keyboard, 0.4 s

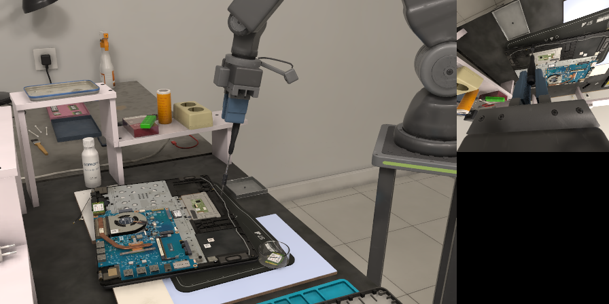R 9 287 936, -17 98 -5, 29 0 -96, 12. Camera 477, 0 36 93, 100 0 0

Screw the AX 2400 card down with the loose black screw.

> d5 r18 w3 l1 x6
